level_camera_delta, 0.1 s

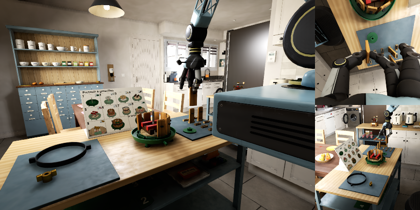R 194 83 869, -1 100 6, -25 -6 97, 3, tips 0 -14 175, 30 95 176, 0 12 178, -30 106 171. Camera 360, 0 19 98, 100 2 0

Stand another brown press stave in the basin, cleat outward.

R436500469500509500497t500529484i500501499m500456470r500500500
